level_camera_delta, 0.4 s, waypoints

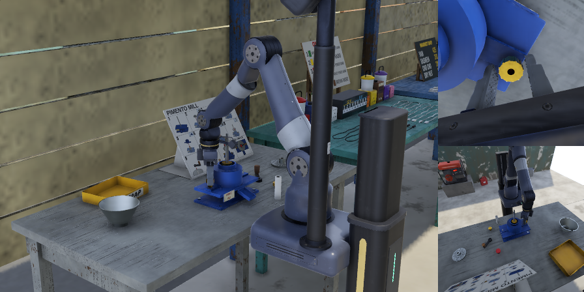R -36 719 1937, 0 100 0, 6 0 -100, 37. Base. Camera 817, 0 29 96, 100 1 0

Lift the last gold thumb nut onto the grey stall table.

R500500499501565500463 B500501500
